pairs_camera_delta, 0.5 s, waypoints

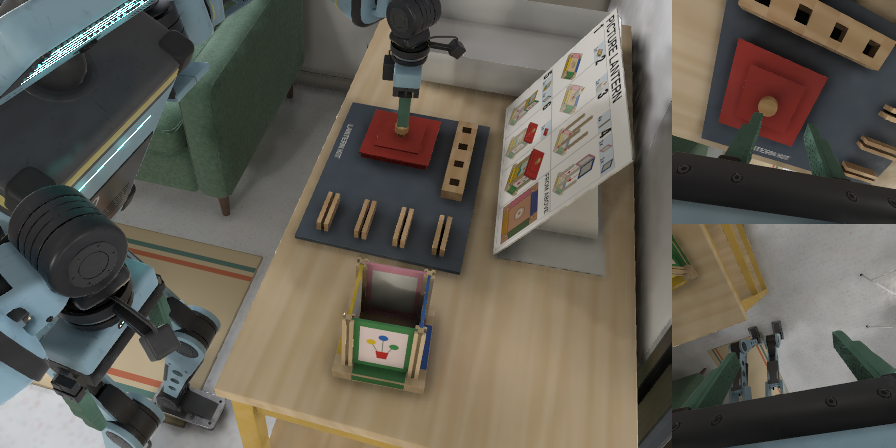R -216 151 684, 0 66 75, -39 69 -61, 110. L 130 -216 1253, 0 67 74, -13 74 -66, 50. Base. Camera 904, 0 -66 -75

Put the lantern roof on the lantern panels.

R: position x=+0 y=+0 z=+0 | L: position x=+3 y=+1 z=+38 rotation rx=+0.2 ry=+0.0 rz=-0.1 | base forward=+0 left=+0 turn_left=+0.0
